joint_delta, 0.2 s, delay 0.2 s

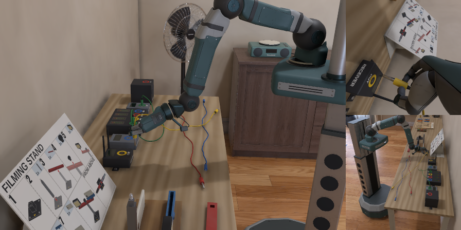R joints -41 65 100 -53 -65, 573 411 126, 85 1 -53, 4 100 9, 3, tips 18 33 106, 18 58 108, 7 45 63. Torso joints 737. Base. Camera -105 1453 698, 41 -83 -38, -90 -44 1

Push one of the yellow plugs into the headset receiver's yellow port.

R514559397532417497t501510495i503489493m500500500
